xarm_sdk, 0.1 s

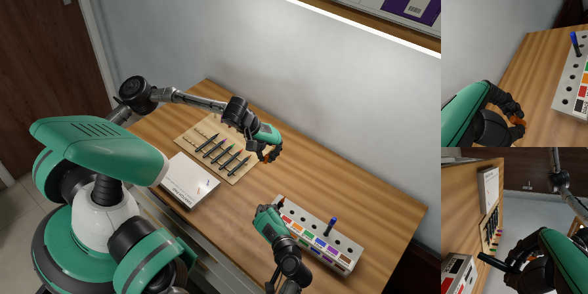R 444 -282 150, 81 27 -52, -20 96 19, 8, tips 15 34 125, 24 57 126, 6 57 125, -11 43 56, -22 42 50. L 548 -161 213, 1 1 -100, -84 55 0, 8, tips 15 -35 124, 24 -57 126, 7 -59 125, -10 -43 56, -22 -42 51. Base. Camera -3 -497 970, 48 46 -75, 71 -71 2
right.set_servo_cartesian([444.1, -281.8, 149.6, 159.7, 56.0, 174.6])
right.set_gripper_position(71)
right.move_thumb(14.8, 33.9, 124.7)
right.move_index(24.0, 56.6, 125.8)
right.move_middle(5.8, 57.0, 125.2)
right.move_ring(-10.5, 42.8, 56.0)
right.move_little(-22.0, 41.6, 50.5)
left.set_servo_cartesian([547.8, -161.3, 213.1, 180.0, 0.6, -123.2])
left.set_gripper_position(67)
left.move_thumb(15.1, -35.4, 124.4)
left.move_index(23.6, -56.8, 125.7)
left.move_middle(6.5, -59.3, 125.4)
left.move_ring(-10.2, -42.8, 55.7)
left.move_little(-21.9, -41.8, 50.5)
base.move(0.0, 0.0, 0.0)

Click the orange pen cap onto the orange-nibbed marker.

right.set_servo_cartesian([468.9, -268.8, 136.5, 164.5, 70.6, 186.0])
right.set_gripper_position(0)
right.move_thumb(16.2, 50.6, 119.5)
right.move_index(21.9, 47.3, 122.9)
right.move_middle(5.9, 49.6, 122.0)
right.move_ring(-10.7, 43.0, 56.0)
right.move_little(-21.6, 41.7, 50.3)
left.set_servo_cartesian([522.5, -204.9, 232.6, 180.0, 0.6, -126.2])
left.set_gripper_position(0)
left.move_thumb(16.0, -46.7, 120.2)
left.move_index(22.2, -51.1, 123.5)
left.move_middle(6.2, -53.5, 123.2)
left.move_ring(-10.6, -42.2, 56.0)
left.move_little(-21.5, -41.8, 50.5)
base.move(0.0, -0.1, 0.0)
